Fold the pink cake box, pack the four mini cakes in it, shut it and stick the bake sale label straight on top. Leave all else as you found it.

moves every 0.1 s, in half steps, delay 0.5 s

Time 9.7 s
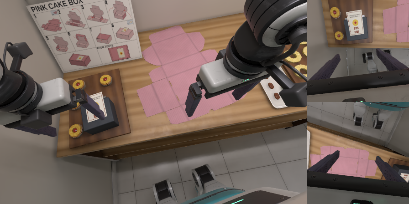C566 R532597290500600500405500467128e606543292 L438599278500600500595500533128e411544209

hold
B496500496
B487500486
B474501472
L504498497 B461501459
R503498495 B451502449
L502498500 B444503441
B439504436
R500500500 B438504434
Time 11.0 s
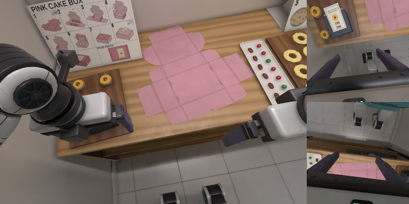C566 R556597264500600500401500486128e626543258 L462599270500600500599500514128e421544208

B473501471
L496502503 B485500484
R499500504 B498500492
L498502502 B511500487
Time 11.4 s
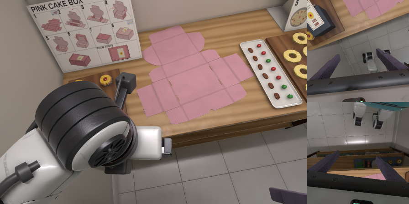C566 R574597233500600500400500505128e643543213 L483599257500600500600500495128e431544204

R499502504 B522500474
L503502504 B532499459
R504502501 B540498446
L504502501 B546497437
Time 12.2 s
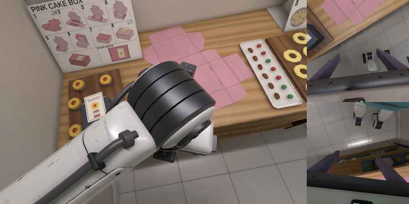C566 R591597229500600500403500524128e655543191 L507599270500600500597500476128e447544227

B546497437
B540498446
B532499458
B522499471
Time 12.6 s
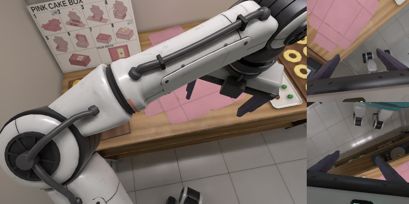C566 R613597238500600500409500542128e666543189 L537599294500600500591500458128e466544258

L496500499 B511499485
R496498499 L494498499 B503500499
L496498499 B501501512
B503501523
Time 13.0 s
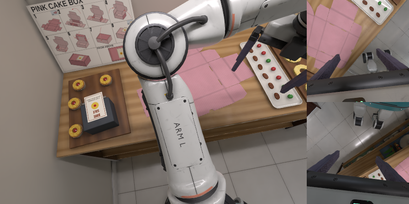C566 R635597243500600500418500558128e678543184 L571599312500600500582500442128e496544290

L500502502 B506500533
B509500543
L498500500 B511500552
R498500502 B512501560
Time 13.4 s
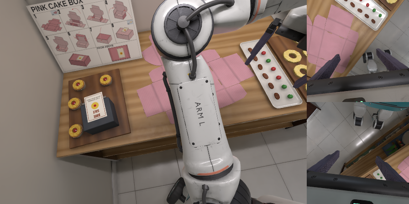C566 R639597244500600500420500560128e682543183 L577599315500600500580500440128e505544299

L498500500 B513501567
B514501572
B514501576
B515501578
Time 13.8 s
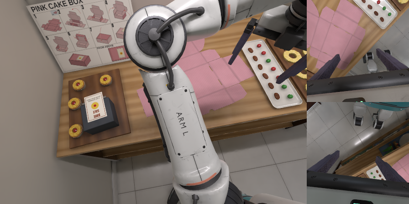C566 R634597254500600500414500551128e683543196 L564599318500600500586500449128e496544294

B515501578
B515501577
B514501574
B513501570
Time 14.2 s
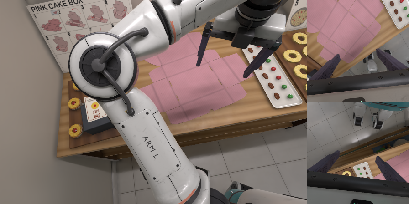C566 R621597272500600500405500532128e682543225 L540599320500600500595500468128e479544284

R500500500 B512501564
B511500557
B509500548
B507500539
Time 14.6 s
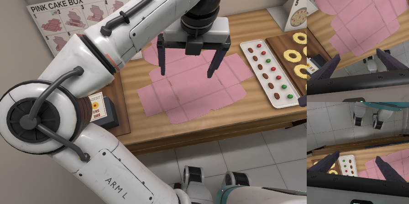C566 R603597289500600500400500509128e673543257 L513599316500600500600500491128e462544266

B505500529
L502500500 B503500518
R502500500 L502500502
R504500499 L502500502
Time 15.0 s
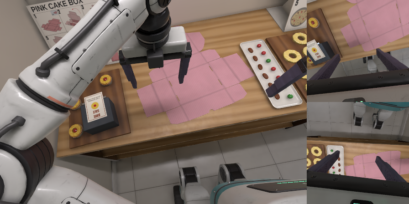C566 R586597299500600500400500490128e660543282 L492599309500600500600500510128e451544249

hold
R500500500
hold
hold
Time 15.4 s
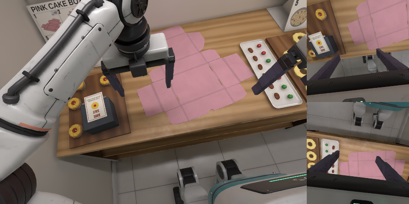C566 R579597302500600500402500482128e652543293 L485599305500600500598500518128e448544241

hold
R500498500 L500498500
R500490500e500490500 L500490500e500490500
R500474500e500472500 L500474500e500472500
